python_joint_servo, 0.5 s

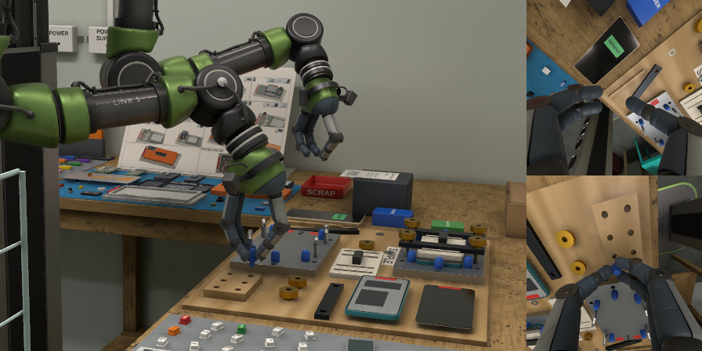R joints -41 -18 114 -31 -70 -127, 353 -58 58, 0 0 -100, -99 14 0, 4, tips 0 -11 145, 12 10 147, -12 11 147. L joints 36 -12 121 41 -100 108, 366 340 129, 0 0 -100, 68 -73 0, 28, tips 0 23 129, 12 -22 130, -12 -22 130. Torso joints 731. Base. Camera 669 -1224 411, -25 95 -20, 97 26 3
right.servo_j([-0.709, -0.312, 1.988, -0.541, -1.216, -2.224])
right.gripper.move(0.004)
right.move_thumb(0.000, -0.011, 0.145)
right.move_index(0.012, 0.010, 0.147)
right.move_middle(-0.012, 0.011, 0.147)
left.servo_j([0.628, -0.217, 2.120, 0.708, -1.748, 1.878])
left.gripper.move(0.028)
left.move_thumb(0.000, 0.023, 0.129)
left.move_index(0.012, -0.022, 0.130)
left.move_middle(-0.012, -0.022, 0.130)
torso.move(0.731)
base.move(0.000, 0.000, 0.000)

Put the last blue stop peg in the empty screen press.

right.servo_j([-0.951, -0.052, 1.791, -0.618, -1.401, -2.052])
right.gripper.move(0.000)
right.move_thumb(0.000, -0.008, 0.144)
right.move_index(0.012, 0.007, 0.145)
right.move_middle(-0.012, 0.007, 0.145)
left.gripper.move(0.029)
left.move_index(0.012, -0.023, 0.131)
left.move_middle(-0.012, -0.023, 0.131)
